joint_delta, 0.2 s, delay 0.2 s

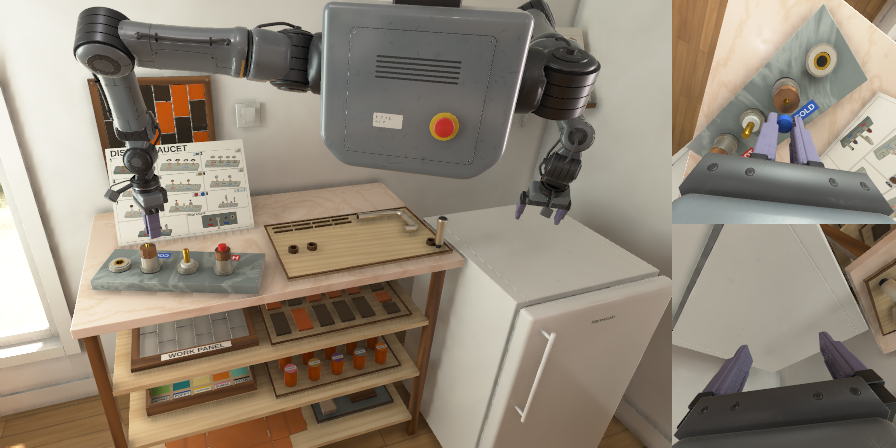R joints 106 -7 146 127 44 -41 163, 389 -359 189, 47 0 -88, 0 100 0, 94. L joints 72 119 -121 102 -43 0 31, 67 651 144, 0 0 -100, 63 78 0, 21. Torso joints 619. Base. Camera -861 -42 766, 86 18 -48, 23 -97 4

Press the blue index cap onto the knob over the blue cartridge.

R510498495508505506495500 L503501480473516517478479 T494 B500500500
